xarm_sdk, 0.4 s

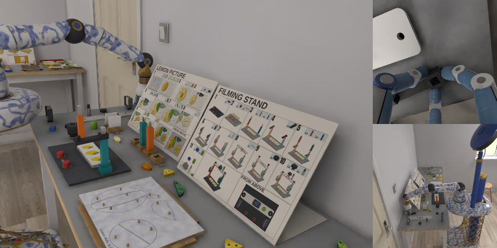R 685 57 19, 0 0 -100, 65 -76 1, 25, tips 0 -20 147, 17 10 146, -19 12 147. Base. Camera 79 -1246 476, 51 79 -33, 85 -53 4
arm.set_servo_cartesian([685.3, 56.5, 19.0, 179.7, 0.1, 40.4])
arm.set_gripper_position(150)
arm.move_thumb(0.0, -20.0, 147.2)
arm.move_index(16.7, 9.7, 146.4)
arm.move_middle(-18.9, 12.0, 147.4)
base.move(0.0, 0.0, 0.0)

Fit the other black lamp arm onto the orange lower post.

arm.set_servo_cartesian([683.2, 58.4, 23.1, 179.7, 0.1, 39.4])
arm.set_gripper_position(37)
arm.move_thumb(0.0, -5.5, 138.5)
arm.move_index(0.7, 0.4, 136.2)
arm.move_middle(-0.3, -1.4, 135.4)
base.move(0.0, 0.2, 0.0)
